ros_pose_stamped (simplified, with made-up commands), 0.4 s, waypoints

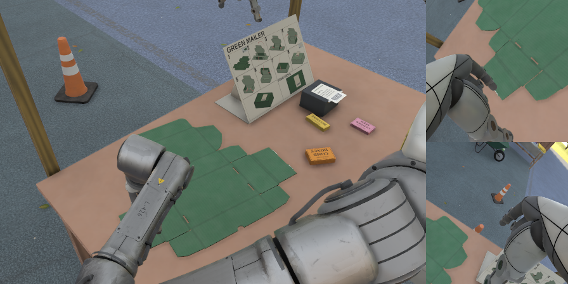R 676 -148 525, 0 0 -100, 100 0 0, 74, tips 9 -10 133, 17 112 134, 6 47 81, -11 44 72. L 527 275 185, -34 12 -93, -89 28 37, 50, tips 11 -6 134, 16 -96 135, 7 -47 81, -11 -43 71. Base. Camera 24 559 938, 54 -51 -67, -69 -73 0
right_pose: {position: {x: 0.6760, y: -0.1478, z: 0.5251}, orientation: {x: -0.707, y: -0.707, z: 0.001, w: 0.000}}
right_gripper: {position: 0.0737}
right_thumb: {thumb_x: 0.0087, thumb_y: -0.0101, thumb_z: 0.1330}
right_index: {index_x: 0.0168, index_y: 0.1123, index_z: 0.1339}
right_middle: {middle_x: 0.0064, middle_y: 0.0473, middle_z: 0.0805}
right_ring: {ring_x: -0.0108, ring_y: 0.0437, ring_z: 0.0715}
left_pose: {position: {x: 0.5271, y: 0.2750, z: 0.1849}, orientation: {x: 0.581, y: -0.792, z: -0.155, w: 0.104}}
left_gripper: {position: 0.0499}
left_thumb: {thumb_x: 0.0112, thumb_y: -0.0057, thumb_z: 0.1341}
left_index: {index_x: 0.0163, index_y: -0.0963, index_z: 0.1354}
left_middle: {middle_x: 0.0068, middle_y: -0.0473, middle_z: 0.0807}
left_ring: {ring_x: -0.0107, ring_y: -0.0434, ring_z: 0.0713}
base: {forward: 0.0000, left: 0.0000, turn_left: 0.000}

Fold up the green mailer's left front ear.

right_pose: {position: {x: 0.6760, y: -0.1478, z: 0.5250}, orientation: {x: -0.707, y: -0.707, z: 0.002, w: 0.000}}
right_thumb: {thumb_x: 0.0088, thumb_y: -0.0099, thumb_z: 0.1331}
right_index: {index_x: 0.0167, index_y: 0.1123, index_z: 0.1338}
right_middle: {middle_x: 0.0064, middle_y: 0.0473, middle_z: 0.0804}
right_ring: {ring_x: -0.0108, ring_y: 0.0437, ring_z: 0.0714}
left_pose: {position: {x: 0.5130, y: 0.2654, z: 0.0983}, orientation: {x: 0.550, y: -0.805, z: -0.185, w: 0.126}}
left_gripper: {position: 0.0498}
left_thumb: {thumb_x: 0.0111, thumb_y: -0.0059, thumb_z: 0.1339}
left_index: {index_x: 0.0164, index_y: -0.0965, index_z: 0.1354}
left_middle: {middle_x: 0.0068, middle_y: -0.0468, middle_z: 0.0805}
left_ring: {ring_x: -0.0107, ring_y: -0.0435, ring_z: 0.0711}
base: {forward: 0.0000, left: -0.0001, turn_left: 0.000}
